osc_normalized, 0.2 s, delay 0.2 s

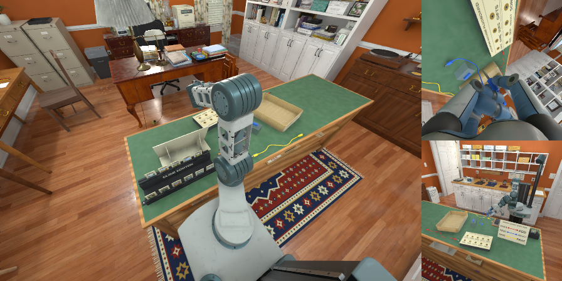R 574 -288 262, 35 -65 -67, 30 -60 74, 0, tips 0 19 132, 14 0 160, 0 -19 97, -12 0 159. Base. Head -30 50. Camera 7 125 754, 56 -32 -76, -49 -87 0

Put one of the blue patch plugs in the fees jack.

[0.210, 0.116, -0.210, 0.000, 0.000, 0.000, 1.00, 0.000, 0.000, 0.000, 0.000, 0.000, 0.000, 0.000, 0.000, 0.000, 0.000, 0.000, 0.000, 0.000, 0.000, 0.000, 0.000, 0.000]
